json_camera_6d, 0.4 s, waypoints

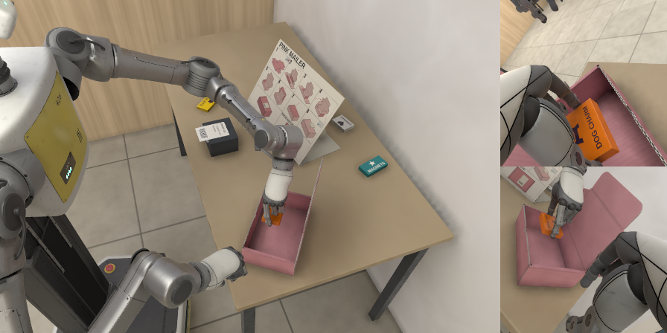R -51 267 960, 16 54 82, 77 -59 24, 25, tips 14 22 134, 16 80 135, 6 46 80, -11 44 71. L 71 134 1170, 8 67 74, 29 -72 63, 46, tips 12 -10 134, 16 -95 136, 7 -48 68, -11 -47 60. Base. Camera 1884, 0 -66 -75
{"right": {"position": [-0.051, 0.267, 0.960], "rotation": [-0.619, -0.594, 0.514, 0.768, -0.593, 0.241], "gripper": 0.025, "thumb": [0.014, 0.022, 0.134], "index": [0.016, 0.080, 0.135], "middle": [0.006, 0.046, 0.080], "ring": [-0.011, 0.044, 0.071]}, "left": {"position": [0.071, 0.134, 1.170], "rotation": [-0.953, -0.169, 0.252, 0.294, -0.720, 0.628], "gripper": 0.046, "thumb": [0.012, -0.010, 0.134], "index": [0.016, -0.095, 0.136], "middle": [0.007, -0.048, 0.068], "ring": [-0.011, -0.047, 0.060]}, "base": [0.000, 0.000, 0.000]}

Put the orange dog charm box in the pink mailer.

{"right": {"position": [-0.051, 0.267, 0.960], "rotation": [-0.619, -0.593, 0.515, 0.768, -0.593, 0.242], "gripper": 0.025, "thumb": [0.014, 0.022, 0.134], "index": [0.016, 0.080, 0.136], "middle": [0.006, 0.047, 0.080], "ring": [-0.011, 0.044, 0.071]}, "left": {"position": [0.066, 0.169, 1.212], "rotation": [-0.955, -0.159, 0.251, 0.286, -0.723, 0.629], "gripper": 0.031, "thumb": [0.011, -0.024, 0.133], "index": [0.017, -0.080, 0.135], "middle": [0.007, -0.048, 0.068], "ring": [-0.011, -0.046, 0.060]}, "base": [0.000, 0.000, 0.000]}
